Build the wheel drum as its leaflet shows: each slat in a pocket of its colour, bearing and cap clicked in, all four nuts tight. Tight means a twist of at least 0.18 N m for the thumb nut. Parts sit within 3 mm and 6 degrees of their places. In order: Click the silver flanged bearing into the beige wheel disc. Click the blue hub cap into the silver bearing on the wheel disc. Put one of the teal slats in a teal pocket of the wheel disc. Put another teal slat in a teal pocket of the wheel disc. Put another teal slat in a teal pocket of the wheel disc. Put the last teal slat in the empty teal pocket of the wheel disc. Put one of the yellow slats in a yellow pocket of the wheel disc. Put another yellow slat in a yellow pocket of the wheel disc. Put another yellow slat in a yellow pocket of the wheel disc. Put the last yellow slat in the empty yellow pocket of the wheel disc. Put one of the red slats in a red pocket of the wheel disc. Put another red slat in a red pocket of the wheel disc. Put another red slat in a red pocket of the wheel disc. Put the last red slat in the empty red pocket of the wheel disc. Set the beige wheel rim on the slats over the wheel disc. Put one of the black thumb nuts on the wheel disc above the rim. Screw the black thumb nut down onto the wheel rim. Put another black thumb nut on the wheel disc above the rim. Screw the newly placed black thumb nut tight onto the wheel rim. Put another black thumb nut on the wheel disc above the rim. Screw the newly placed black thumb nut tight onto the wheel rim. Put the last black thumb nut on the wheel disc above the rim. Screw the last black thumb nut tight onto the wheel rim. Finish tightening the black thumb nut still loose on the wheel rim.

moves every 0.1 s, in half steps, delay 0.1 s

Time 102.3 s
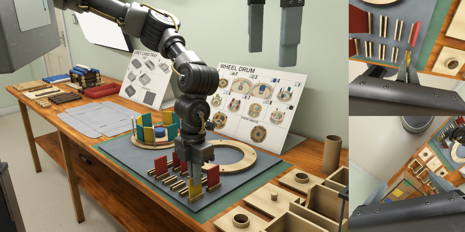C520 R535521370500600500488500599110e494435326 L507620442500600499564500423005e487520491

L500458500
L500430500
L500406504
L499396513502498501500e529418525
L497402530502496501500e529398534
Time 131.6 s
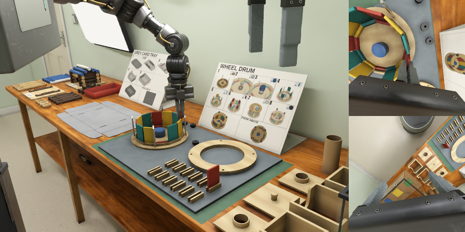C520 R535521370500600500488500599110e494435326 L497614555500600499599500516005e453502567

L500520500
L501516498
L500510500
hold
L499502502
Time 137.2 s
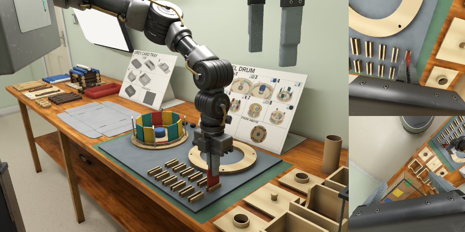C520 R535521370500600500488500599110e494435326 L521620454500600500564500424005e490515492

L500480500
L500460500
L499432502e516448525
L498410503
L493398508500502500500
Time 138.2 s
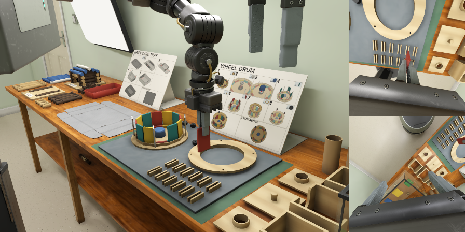C520 R535521369500600500488500599110e494435326 L514592466500600500558499418005e493495513

L445502595502520501500e467486592
L446502593500520500500e462484593
L446502593500520500500e455486594
L445502595499518502500
L445500595499518502500
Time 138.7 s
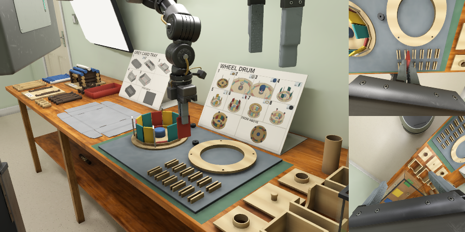C520 R535521370500600500488500599110e494436326 L500593491501600500542500409005e484491537

L445502595502520501500
L446502594502520501500
L447502592500518500500
L448502590500518500500
L450502586500518500500e424488563
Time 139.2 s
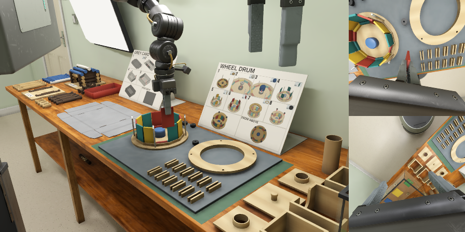C520 R535521370500600500488500599110e494435326 L486593516500600500526500403005e466489560

L459502569500514500500e440486547
L473500549500510500500
L487500523
hold
L500500500
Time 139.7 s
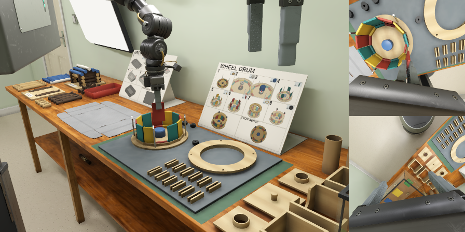C520 R535521370500600500488500599110e494435326 L478593529500600499516499401005e452487571

hold
L500504500
L503520499
L507542499
L505566498
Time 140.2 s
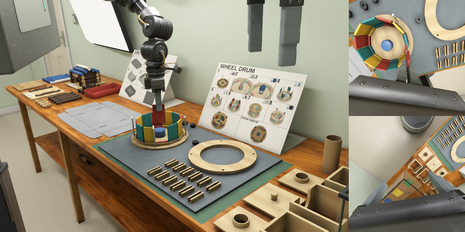C520 R535521370500600500488500599110e494435326 L479596529500600500516500401005e453488570

L503582499
L500576500
L499558502
L498540503
L499528502
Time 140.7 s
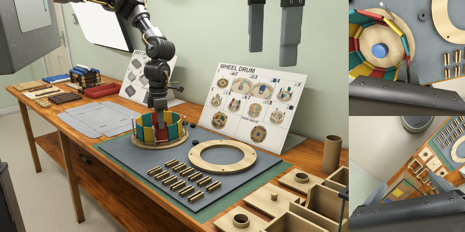C520 R535521370500600500488500599110e494435326 L479614529500600500516500401005e455500566

L500520500
L500516500
L502512501
Le507498495
hold
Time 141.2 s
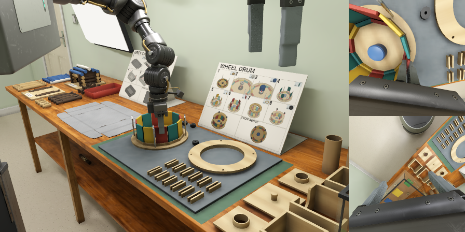C520 R535521370500600500488500599110e494435326 L479618529500600500516500401005e456503565

hold
L502502501500500500517
hold
hold
hold
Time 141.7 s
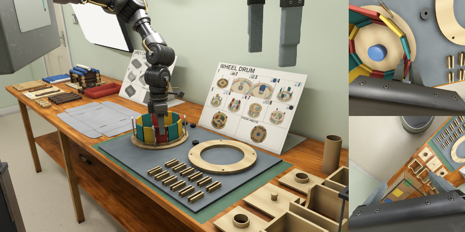C520 R535521370500600500488500599110e494435326 L479619529500600500516500401021e456503565

L498496499
L498480499
L500456500
L503426499
L510410499500498500538
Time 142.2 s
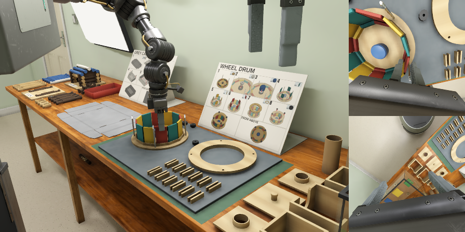C520 R535521370500600500488500599110e494435326 L479612529500600500516500401022e456500566

L543428496502496501500
L580458492502494501500
L604488489500492500500e563492453
L611506489499490502500e569500442
L615512491500490500500
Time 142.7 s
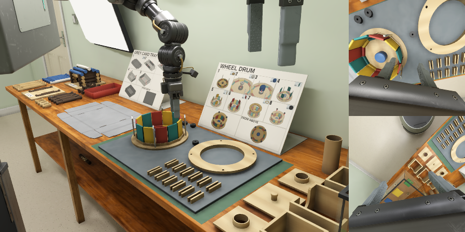C520 R535521370500600500488500599110e494435326 L496600528500600500521500402060e462491563

L611514489500492500500
L604522489501492498500
L593536490501492498500
L561560493
L531578497501498498500
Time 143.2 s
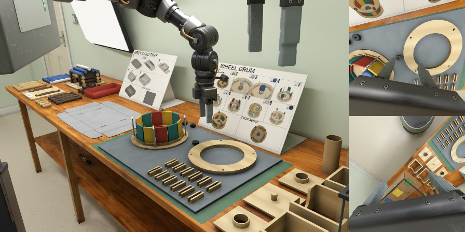C520 R535521370500600500488500599110e494435326 L524607525500600500529500404060e478497544

L508576502
L498556503
L496530503
hold
hold
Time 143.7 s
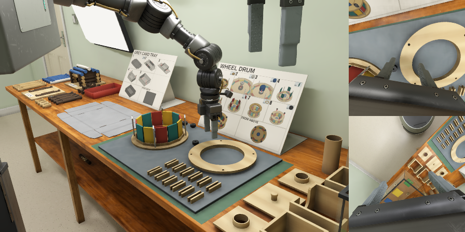C520 R535521370500600500488500599110e494435326 L526621525500600500529500404060e480510534

hold
L502512501
L501526503
L501538503
L502544501
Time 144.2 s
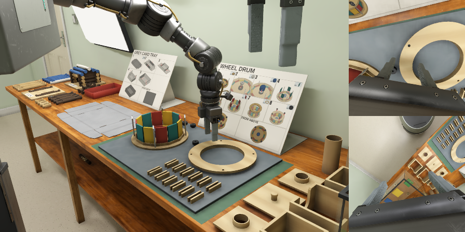C520 R535521370500600500488500599110e494435326 L526624525500600500529500404060e480512533

L503540499
L500532500
L499518502
L500510500
hold
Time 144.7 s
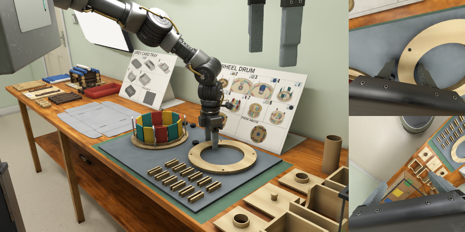C520 R535521370500600500488500599110e494435326 L526633525500600500529500404060e480520525

hold
hold
L500500500500500500460
L500500500500500500460
L500500500500500500460
L500498500500500500460
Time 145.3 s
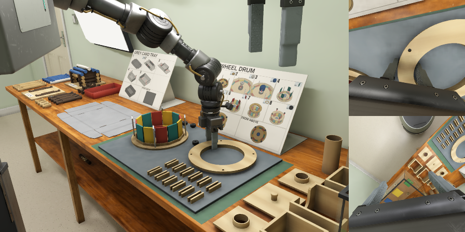C520 R535521370500600500488500599110e494435326 L526633525500600500529500404040e480521524

L500498500500500500490
L500500500500500500490
L500488500500500500490
L500468500
L500438500
L500408500
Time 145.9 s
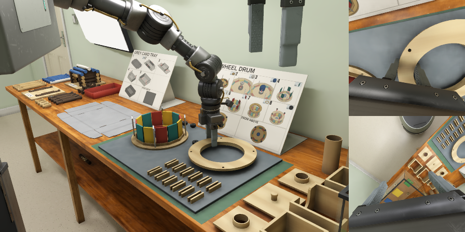C520 R535521370500600500488500599110e494435326 L526629525500600501529501404040e480518527

L497388501e501408564
L495380502e497406560
L477400517e480422565
L448436544e456444579
L424470567
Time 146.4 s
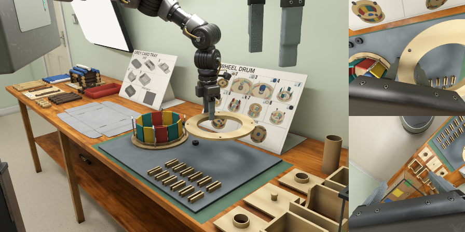C520 R535521369500600500488500599110e494435326 L523603528500600501529501404040e479497543

L413492575
L409502578
L410506576
L413504575
L412504572
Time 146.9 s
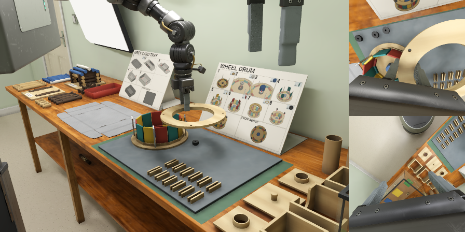C520 R535521370500600500488500599110e494435326 L500601548500600500529500404040e460491565

L411504574497502501500
L410504576e407500549
L412504577
L412504577
L429510561
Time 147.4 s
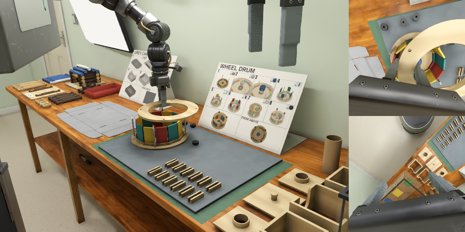C520 R535521370500600500488500599110e494435326 L477603568500600500528500404040e437490578

L454522538
L479524518
L492514507
hold
hold
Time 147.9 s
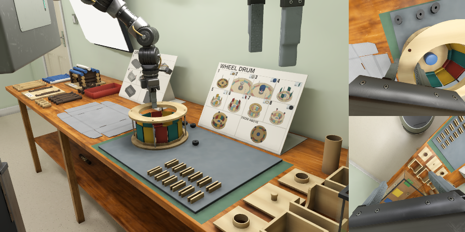C520 R535521370500600500488500599110e494435326 L468607575500600500528500404040e428491581

hold
hold
L501498498
hold
L501498498
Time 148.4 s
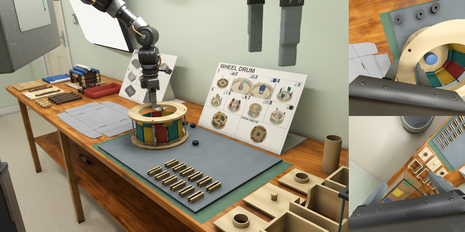C520 R535521370500600500488500599110e494435326 L468607575500600500528500404040e428491581

L499498497
hold
hold
L498506499
L497514496
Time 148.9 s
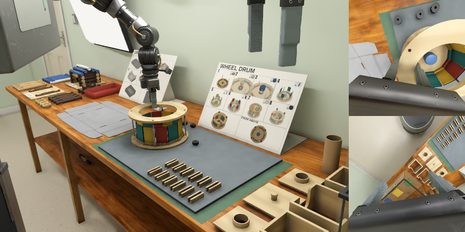C520 R535521370500600500488500599110e494435326 L468607575500600500528500404040e428491581

L499518497
L498518499
L500516500
L500516500
L500514500
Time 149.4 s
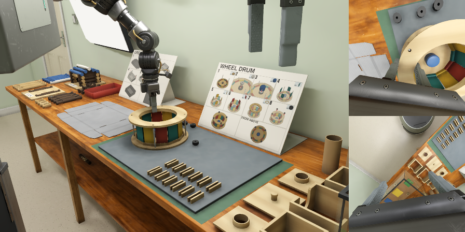C520 R535521370500600500488500599110e494435326 L468612575500600500528500404040e429494580

L498512499
L499508497
hold
L498500499500500500500
hold
hold
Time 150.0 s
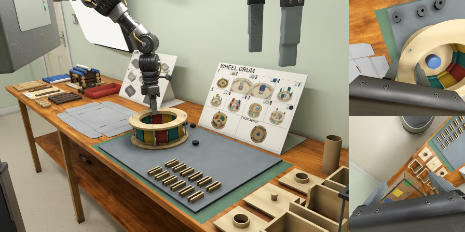C520 R535521370500600500488500599110e494435326 L468614575500600500528500404040e430495580

L500502500500500500520
hold
hold
hold
L500500500
hold
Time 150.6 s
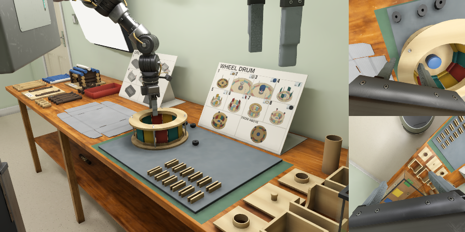C520 R535521370500600500488500599110e494435326 L468614575500600500528500404060e431495580

L500496500
L500480500
L502460501500496500500
L517440514500476500500
L535434531500454500482
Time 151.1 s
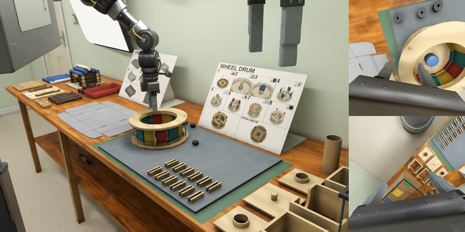C520 R535521370500600500488500599110e494435326 L468609575500600500531500405060e429493581

L554454551500426500500
L570486564500404500500
L575512567500398500500
L569530561502408501500
L544556540502440501500
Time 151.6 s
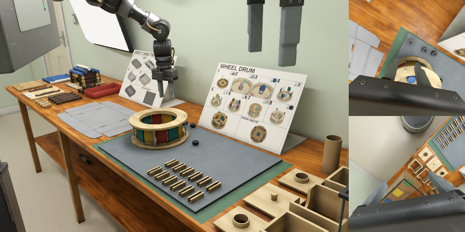C520 R535521370500600500488500599110e494435326 L484603590500600499587500452042e435493578

L518576517500474500500
L503572504
L498554499503500499500
L498530499
hold
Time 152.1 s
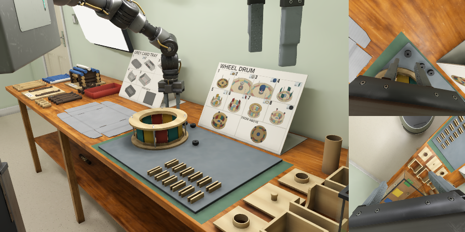C520 R535521370500600500488500599110e494435326 L488618593500600500595500470042e447507569

hold
hold
L501504503500494500500
L502508505500486500500
L503516506500476500500
L505522507500470500500
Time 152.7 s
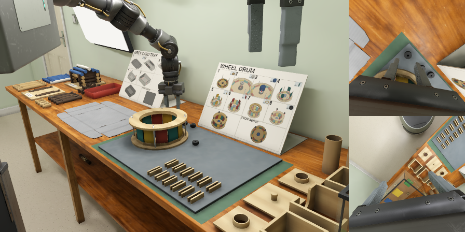C520 R535521370500600500488500599110e494435326 L488620594500600500597500474042e448510567

L503534506500474500500
L502542505500482500500e525548459
L501546503
L502542501
L500528500
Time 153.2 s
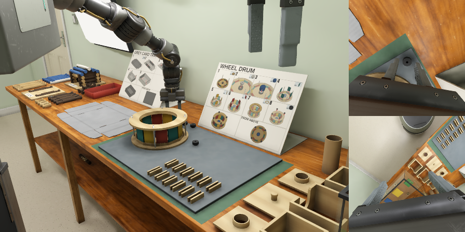C520 R535521370500600500488500599110e494435326 L489629595500600499600500493042e454521558

L500512500501500498460
L499504502501500498460
L500502500500500500460
hold
L501498498500500500474
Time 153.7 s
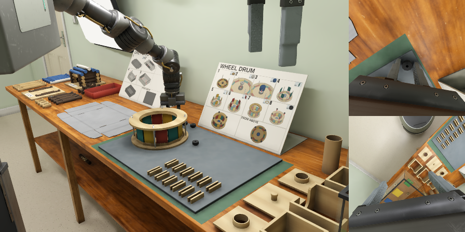C520 R535521370500600500488500599110e494435326 L489633595500600500600500493026e456527552

hold
L499496502
L499482502
L499460502
L500428500
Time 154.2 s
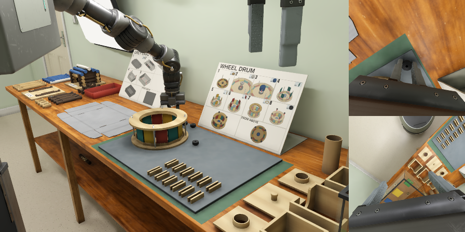C520 R535521370500600500488500599110e494435326 L489632595500600500600500493024e455525554

L499402497
L499388497
L497392496499492502500
L493414492499462502500
L488440484499428502500
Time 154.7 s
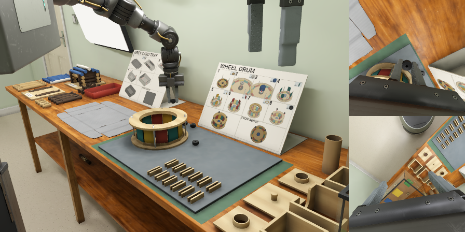C520 R535521370500600500488500599110e494435326 L489608595500600500600500495024e443503573

L487470479500406500500
L485490478500396500500
L482500479498394499500
L485500478498392499500
L485500478500392500500
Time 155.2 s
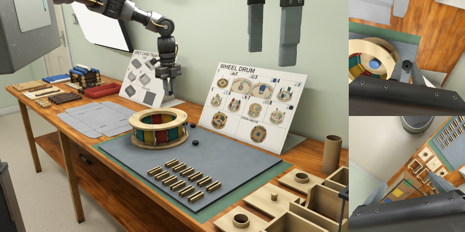C520 R535521370500600500488500599110e494435326 L486599590500600500572500569024e434500578

L486500476500392500500e481502505
L483500477500392500500e483498506
L483500477498390499500
L483500477498392499500
L483500477499392502500
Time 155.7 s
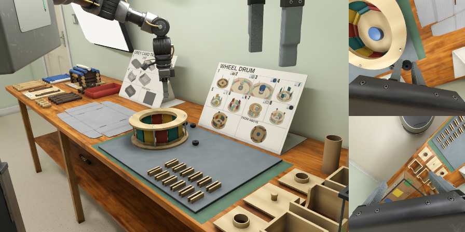C520 R535521370500600500488500599110e494435326 L482599584500600500482500598024e428501579

L485500478499394502500
L487500479500400500500
L489500483500418500500
L493500487500442500500
L496500495500470500500
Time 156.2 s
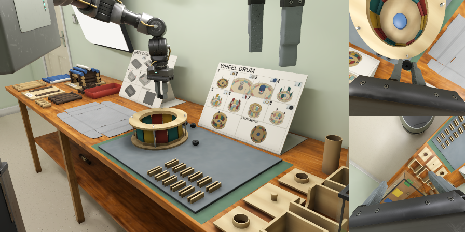C520 R535521370500600500488500599110e494435326 L478599579500600500412500548024e424503580

hold
hold
hold
hold
L500512500
L501526498
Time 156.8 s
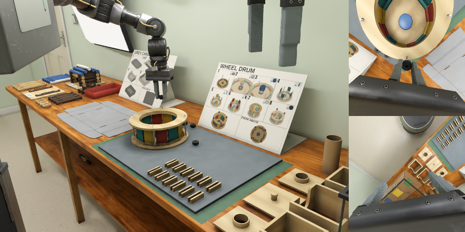C520 R535521370500600500488500599110e494435326 L477599578499600500407500536024e424503580

L501534498501500498500
L500532500
L500526500
L498522499
L498518499
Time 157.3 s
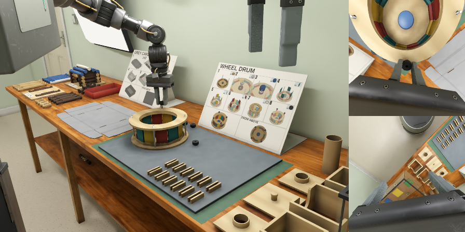C520 R535521370500600500488500599110e494435326 L478607578500600500407500536024e425507578

L500514500
hold
hold
hold
L501506498500546500500
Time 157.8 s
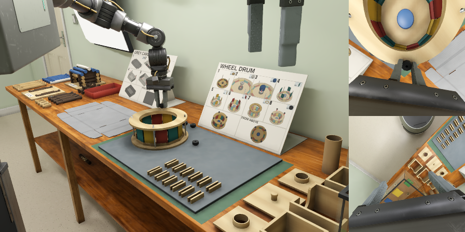C520 R535521370500600500488500599110e494435326 L477609578500600500407500536024e425508578

L501506498500590500500e511488501
L501506498500610500500
L501506498500614500500
L501506498499614502500
L501506498499612502500
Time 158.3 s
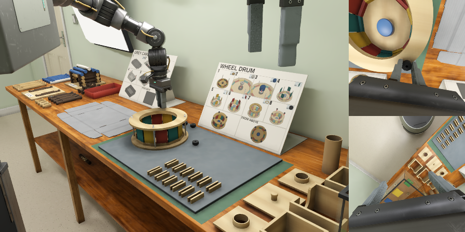C520 R535521370500600500488500599110e494435326 L477609578500600500453500588024e427506578

L501506498500612500500
L501506498500612500500
L501506498500614500500
L501504498500614500500e513488501
L502504497500614500500
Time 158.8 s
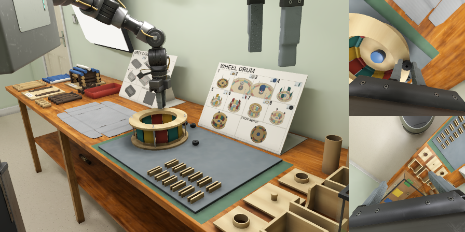C520 R535521370500600500488500599110e494435326 L477609578500600500549500587024e428504579

L502504497500614500500
L502504497500614500500
L500504496500614500500
L500504496500614500500
L500504496500612500500
